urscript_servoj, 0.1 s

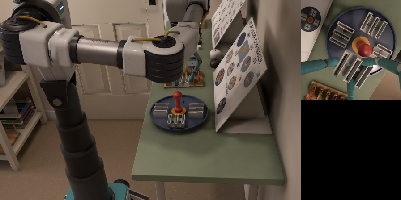R joints 84 14 -86 94 -96 93 85, 434 89 999, 0 0 -100, -100 9 0, 44, tips 0 -31 199, 24 14 199, -23 14 199. Torso joints 430. Base. Camera 477 -1017 1680, -13 81 -57, 99 9 -9
servoj([1.4667, 0.2453, -1.5066, 1.6450, -1.6825, 1.6199, 1.4867])
rq_move(190)
set_thumb([0.000, -0.031, 0.199])
set_index([0.024, 0.014, 0.199])
set_middle([-0.023, 0.014, 0.199])
set_torso([0.430])
set_base([0.000, 0.000, 0.0000])

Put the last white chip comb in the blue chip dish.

servoj([1.3881, 0.1864, -1.5649, 1.5913, -1.7686, 1.5417, 1.4915])
rq_move(212)
set_thumb([0.000, -0.022, 0.197])
set_index([0.017, 0.010, 0.197])
set_middle([-0.016, 0.010, 0.197])
set_base([0.000, 0.000, 0.0002])
